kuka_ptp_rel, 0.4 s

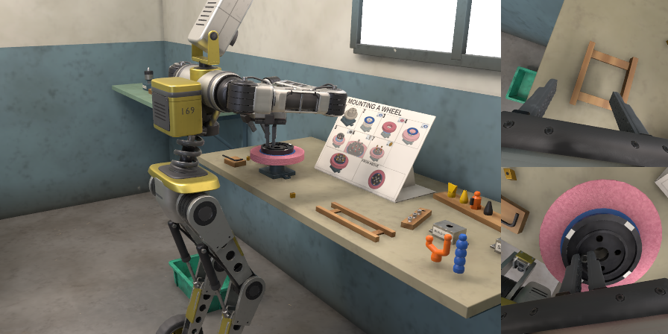R joints 83 16 -87 119 -95 94 53, 297 -2 119, 0 0 -100, 76 -65 0, 10. L joints 81 69 -97 133 -132 73 77, 417 254 94, 50 5 -87, 9 -100 0, 82. Torso joints 410. Base. Camera -749 -1562 619, 50 81 -30, 85 -52 0

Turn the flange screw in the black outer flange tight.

R: PTP_REL {A1 -0.39, A2 -0.09, A3 0.61, A4 0.19, A5 -0.35, A6 0.72, A7 51.32}
R: GRIP(0.5)
L: PTP_REL {A1 0.21, A2 0.06, A3 0.13, A4 0.08, A5 0.31, A6 0.15, A7 -0.12}
SET_torso({t1 -1.6})
